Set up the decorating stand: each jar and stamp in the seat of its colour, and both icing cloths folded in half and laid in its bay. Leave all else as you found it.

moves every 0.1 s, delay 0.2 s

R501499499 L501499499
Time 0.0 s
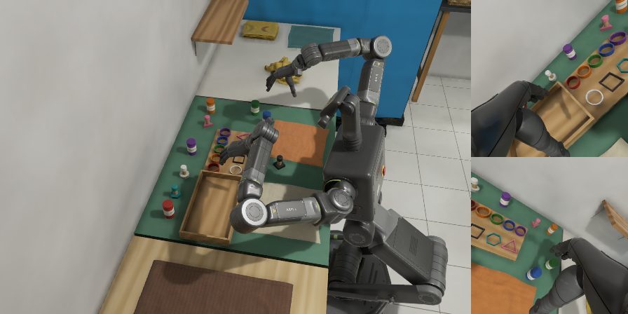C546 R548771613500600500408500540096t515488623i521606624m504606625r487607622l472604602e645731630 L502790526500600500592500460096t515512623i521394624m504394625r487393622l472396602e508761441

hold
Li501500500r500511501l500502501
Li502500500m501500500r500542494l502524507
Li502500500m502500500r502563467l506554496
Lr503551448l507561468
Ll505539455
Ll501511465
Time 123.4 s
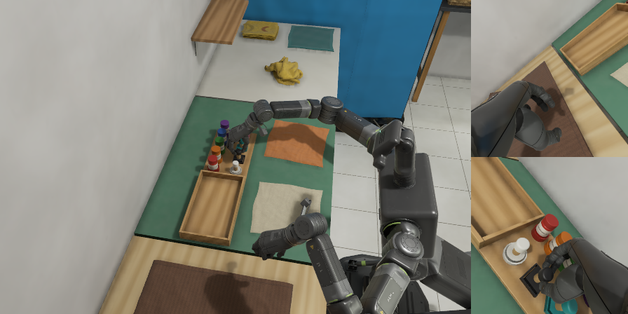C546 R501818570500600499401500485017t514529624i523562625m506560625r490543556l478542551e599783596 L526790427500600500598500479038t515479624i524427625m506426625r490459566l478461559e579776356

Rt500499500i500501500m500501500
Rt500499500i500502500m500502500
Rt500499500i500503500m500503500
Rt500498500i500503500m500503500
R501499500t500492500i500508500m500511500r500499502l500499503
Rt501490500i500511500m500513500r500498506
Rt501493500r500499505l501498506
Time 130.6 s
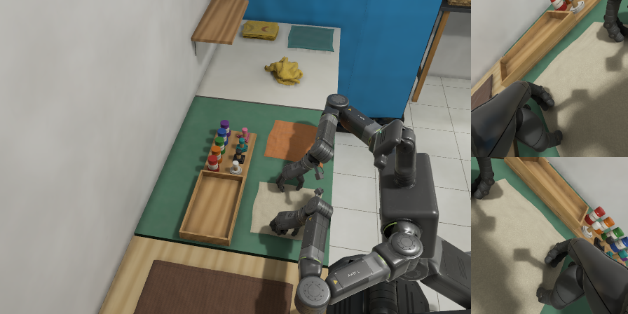C546 R554830527500600500400500501045t515516624i524576625m506577625r490540566l479539559e607785601 L544830475499600500594500465045t515483624i524424625m506424625r490459566l478461559e553787388

hold
Ri500495500m500496500 Lm500504500
Rt500505500i500495500m500495500 Lt501495500i500505500m500505500
Rm500496500 Li500505500
Ri500494500m500495500 Li500505500m501500500
Rt500505500i500494500m500495500 L502503499500500499500t500495500i500506500m500499500
Ri500494500m500495500 Li500506500
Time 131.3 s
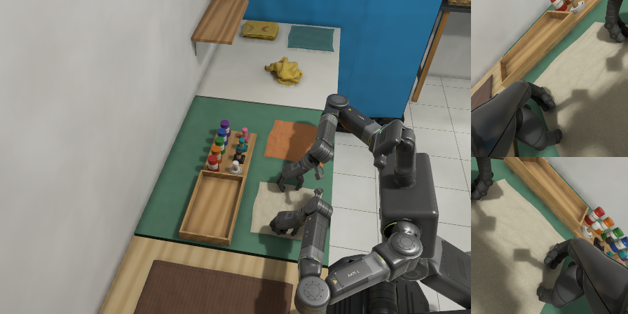C546 R554830527499600500400499501040t515518624i524574626m506572625r490540566l479539559e607785601 L544830475499600500594501465038t515480624i524429626m506426625r490459566l478461559e553787388

Rt500505500i500493499m500495500 Lt500496500i500502499
Rt500505500i500497499m500495500 Lt500496500
Rt500505500m500495500 Lt500496500
Rt500506500m500494500 Lt500496500i500501500
Rm500499499 Lt500496500i500499500
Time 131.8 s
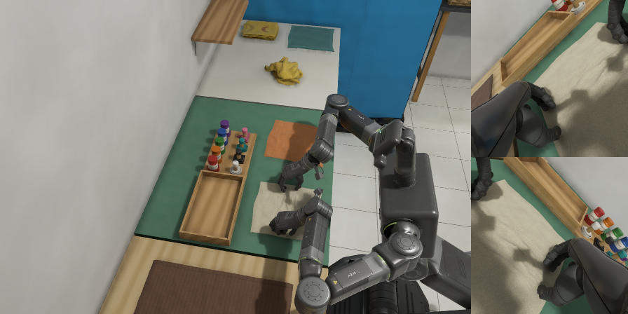C546 R554829527499600500400499501031t515521624i524569626m506566626r490540566l479539559e607785601 L544830475499600500594501465033t515476624i524430625m506425625r490459566l478461559e553787388

Rt500507499m500499499 Lt500495500
Rt500507499
Lt500497499m501500500
Rt501502500 L501503500t501489497i499505499m500505499r500500499l501500499
Rt501512497i499495499m499495498r500501499l500500499 Lt502478493i499510498m500511497r500500497l501500497
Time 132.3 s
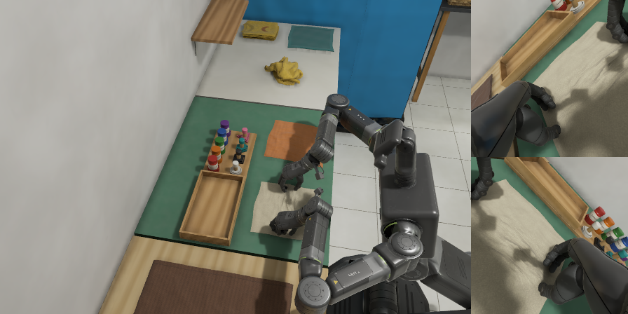C546 R554829527500600500400500501026t514526624i524569625m507564625r490540566l479539559e607785601 L544829475500600500594500465032t515473625i524430625m506424625r490459566l478461559e553787388

Rt503522493i498489498m499490496r500500497l500500497 Lt503471489i498513497m500515496
Rt503530490i498487497m499487495 Lt502480492r500500497l501500497
Ri499490497r500500497 Li499508498m500508498r500500497l501499497
Ri499492498m500493498r500500497l501501498 Lt498520508i501494502m500495504r500500503l500500503
Ri499493498m500495499l501501498 Lt498517508m500498504
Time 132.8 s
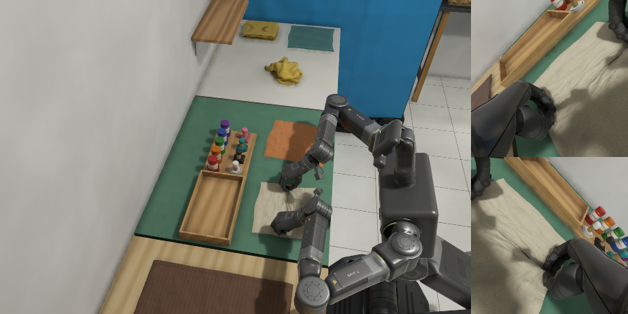C546 R554830527500600500400500501000t517548618i522559623m505554621r490540563l479539557e607785601 L544830475500600500594500465000t517447616i523439623m506438621r490460563l479461556e553787388

Rt501506498m500494498r500500497l500501498 Lt498512507i501494502m500499503
Rt501508497i499492498m500494498r500500497l500500498 Lm500503501
Ri499492498m500494498l500500498 Lt500497501m500504501
Rt501510496i499491497m500494497r499501498l500500498 L500500500500500500500t500495500m500505500
Ri499490497m499493497l500501498 L501500500t500494500m500501500
